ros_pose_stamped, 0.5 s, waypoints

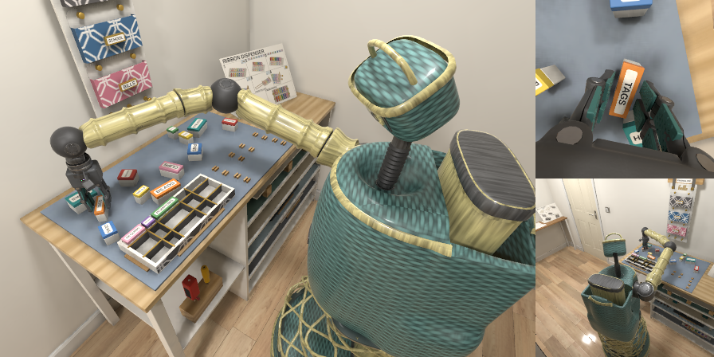R 887 65 64, -1 0 -100, 83 55 0, 40. Base. Camera 195 574 768, 18 -73 -66, -96 -27 3
pose: {position: {x: 0.8865, y: 0.0645, z: 0.0644}, orientation: {x: -0.473, y: -0.881, z: 0.000, w: 0.003}}
gripper: {position: 0.0397}
base: {forward: 0.0000, left: 0.0000, turn_left: 0.000}

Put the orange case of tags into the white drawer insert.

pose: {position: {x: 0.8871, y: 0.0638, z: 0.0642}, orientation: {x: -0.473, y: -0.881, z: 0.000, w: 0.003}}
gripper: {position: 0.0216}
